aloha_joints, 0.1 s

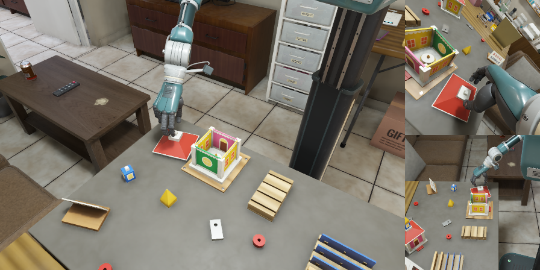R joints 3 67 -45 105 43 -24 14, 393 -264 830, -1 1 -100, 87 49 0, 50, tips 15 14 125, 23 79 125, 6 79 125, -10 40 67, -21 39 60. Torso joints 840. Base. Camera 782 314 1425, -48 -55 -68, -75 67 -1
[0.045, 1.171, -0.787, 1.841, 0.744, -0.422, 0.239, 0.52, 0.015, 0.014, 0.125, 0.023, 0.079, 0.125, 0.006, 0.079, 0.125, -0.010, 0.040, 0.067, -0.021, 0.039, 0.060, 0.840, 0.000, 0.000, 0.000]

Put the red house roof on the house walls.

[0.044, 1.157, -0.791, 1.821, 0.739, -0.412, 0.231, 0.52, 0.015, 0.014, 0.124, 0.023, 0.080, 0.125, 0.006, 0.079, 0.125, -0.010, 0.040, 0.067, -0.021, 0.039, 0.059, 0.840, 0.000, 0.000, 0.000]
